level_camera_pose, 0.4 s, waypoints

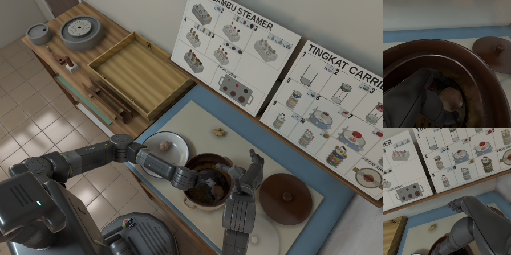R 109 759 304, -37 61 71, 91 10 39, 96, tips 15 -12 123, 21 106 124, 4 106 125, -13 107 122, -28 104 102. L 64 1084 300, 36 84 -41, -46 -22 -86, 62, tips 15 -8 124, 24 -85 125, 6 -85 125, -10 -40 61, -22 -40 55. Base. Camera 1140, -3 87 48, 100 4 0
R527690326463561571591510539096t500500500i500500500m500500500r500500500l500500500 L516771325536584459454478414062t500500500i500500500m500500500r500500500l500500500 B500500500

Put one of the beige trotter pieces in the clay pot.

L516768325536584459454478414063t500501500i500499500m500499500r500500504l501501505
